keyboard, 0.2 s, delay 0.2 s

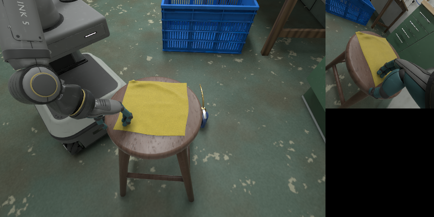R -145 415 261, -7 100 -3, 93 7 35, 39, tips 12 14 104, 17 66 105, 3 65 105. Camera 879, -2 80 60, 100 3 0

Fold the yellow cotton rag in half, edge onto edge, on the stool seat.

> a7 f4 s6 i3 l8 x1
